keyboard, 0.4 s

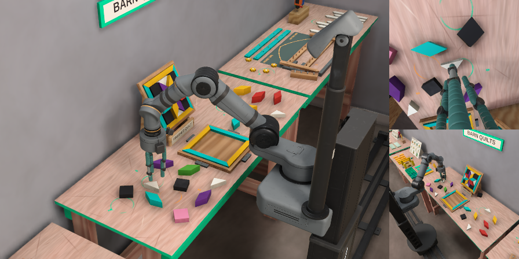R -157 1312 1656, 0 100 0, -100 0 3, 44. Base. Camera 1377, 0 55 83, 100 0 0

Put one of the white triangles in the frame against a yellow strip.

> a6 f10 s11 q1
